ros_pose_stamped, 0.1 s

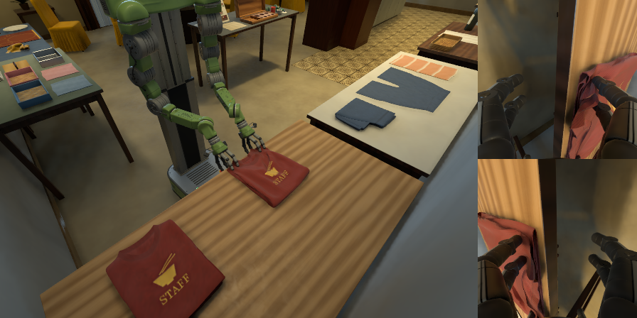R 530 -107 783, 67 0 -74, -74 0 -67, 100, tips 18 -58 147, 18 58 147, -18 58 147, -18 -58 146. L 539 92 784, 67 0 -74, 74 0 67, 100, tips 18 58 147, 18 -57 147, -18 -57 147, -18 58 146. Base. Camera 1178 -640 1694, -51 48 -71, 70 72 -2
right_pose: {position: {x: 0.5301, y: -0.1068, z: 0.7834}, orientation: {x: -0.659, y: 0.662, z: -0.254, w: 0.252}}
right_gripper: {position: 0.1003}
right_thumb: {thumb_x: 0.0182, thumb_y: -0.0584, thumb_z: 0.1465}
right_index: {index_x: 0.0184, index_y: 0.0579, index_z: 0.1470}
right_middle: {middle_x: -0.0184, middle_y: 0.0579, middle_z: 0.1467}
right_ring: {ring_x: -0.0184, ring_y: -0.0581, ring_z: 0.1465}
left_pose: {position: {x: 0.5386, y: 0.0921, z: 0.7840}, orientation: {x: 0.660, y: 0.660, z: 0.253, w: 0.255}}
left_gripper: {position: 0.0997}
left_thumb: {thumb_x: 0.0180, thumb_y: 0.0582, thumb_z: 0.1467}
left_index: {index_x: 0.0184, index_y: -0.0575, index_z: 0.1467}
left_middle: {middle_x: -0.0184, middle_y: -0.0572, middle_z: 0.1471}
left_ring: {ring_x: -0.0184, ring_y: 0.0583, ring_z: 0.1465}
base: {forward: 0.0000, left: 0.0000, turn_left: 0.000}

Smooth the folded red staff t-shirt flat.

right_pose: {position: {x: 0.5205, y: -0.1064, z: 0.7837}, orientation: {x: -0.659, y: 0.662, z: -0.254, w: 0.252}}
right_gripper: {position: 0.0999}
right_thumb: {thumb_x: 0.0189, thumb_y: -0.0574, thumb_z: 0.1465}
right_index: {index_x: 0.0184, index_y: 0.0583, index_z: 0.1469}
right_middle: {middle_x: -0.0184, middle_y: 0.0582, middle_z: 0.1467}
right_ring: {ring_x: -0.0184, ring_y: -0.0574, ring_z: 0.1466}
left_pose: {position: {x: 0.5290, y: 0.0924, z: 0.7833}, orientation: {x: 0.660, y: 0.660, z: 0.253, w: 0.254}}
left_gripper: {position: 0.0995}
left_thumb: {thumb_x: 0.0181, thumb_y: 0.0578, thumb_z: 0.1468}
left_index: {index_x: 0.0184, index_y: -0.0578, index_z: 0.1467}
left_middle: {middle_x: -0.0184, middle_y: -0.0575, middle_z: 0.1471}
left_ring: {ring_x: -0.0184, ring_y: 0.0567, ring_z: 0.1466}
